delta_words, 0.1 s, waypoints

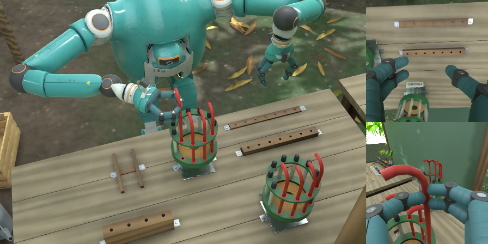R -39 923 837, 92 9 -38, -39 0 -92, 2, tips 0 -11 129, 12 8 130, -12 8 130. L 269 981 1027, 0 100 0, 98 0 20, 56, tips 0 37 146, 12 -36 146, -12 -36 147. Base. Camera 1273, -3 76 65, 100 4 0

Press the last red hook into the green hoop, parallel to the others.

R down 40 close 2t500520485i500484488m500482487 L right 0 tipaway 0 open 1t500500500i500500500m500500500 B500500500
